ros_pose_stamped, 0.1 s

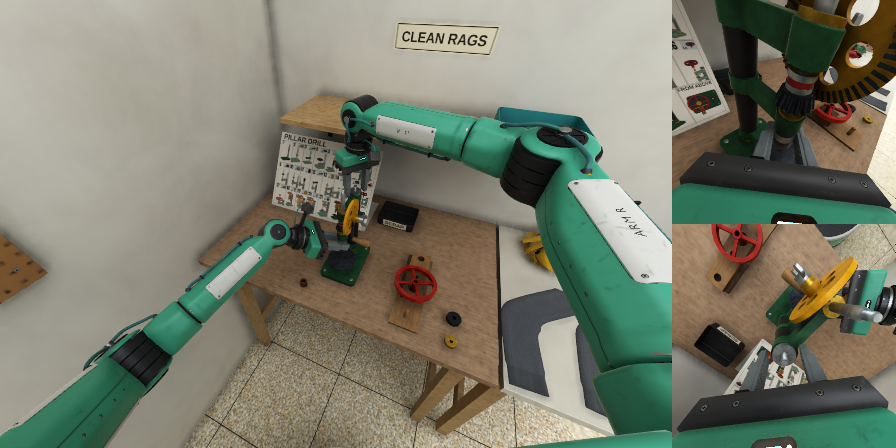R 745 -115 269, 0 0 -100, -41 91 0, 46. L 668 -73 134, 18 -89 -41, -98 -20 0, 27. Head -5 42. Camera 139 -7 692, 74 -6 -67, -9 -100 0
right_pose: {position: {x: 0.7448, y: -0.1151, z: 0.2692}, orientation: {x: -0.208, y: 0.978, z: 0.001, w: 0.001}}
right_gripper: {position: 0.0457}
left_pose: {position: {x: 0.6682, y: -0.0728, z: 0.1336}, orientation: {x: 0.653, y: -0.530, z: 0.419, w: 0.343}}
left_gripper: {position: 0.0275}
head: {pan: -0.085, tilt: 0.734}

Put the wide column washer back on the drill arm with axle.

right_pose: {position: {x: 0.7452, y: -0.1151, z: 0.2740}, orientation: {x: -0.208, y: 0.978, z: 0.001, w: 0.001}}
left_pose: {position: {x: 0.6683, y: -0.0728, z: 0.1325}, orientation: {x: 0.653, y: -0.530, z: 0.417, w: 0.344}}
left_gripper: {position: 0.0000}
